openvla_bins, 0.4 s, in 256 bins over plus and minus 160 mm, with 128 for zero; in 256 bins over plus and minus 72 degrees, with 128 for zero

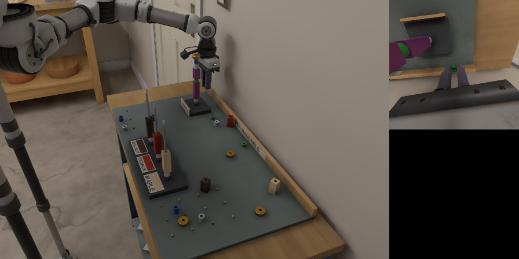R 45 -173 1286, 1 81 58, -47 -51 72, 14. Base. Camera 685, 0 -81 -58

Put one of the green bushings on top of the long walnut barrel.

124 75 80 128 111 116 1 128 128 128
